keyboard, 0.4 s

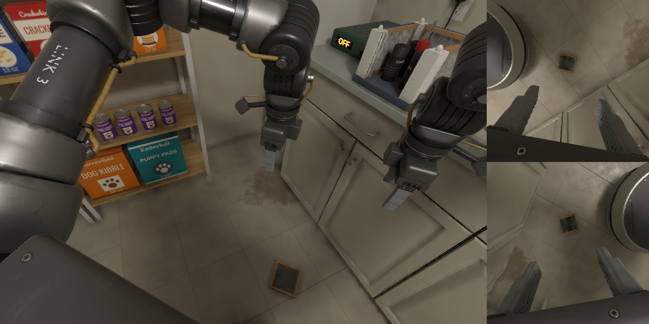R 314 391 292, 1 100 0, -42 0 -91, 70. L 79 392 400, 0 100 0, 42 0 91, 70. Base. Head 25 46. Camera 1230, 0 72 70, 100 0 0

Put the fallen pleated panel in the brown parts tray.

R> f25 L> f25
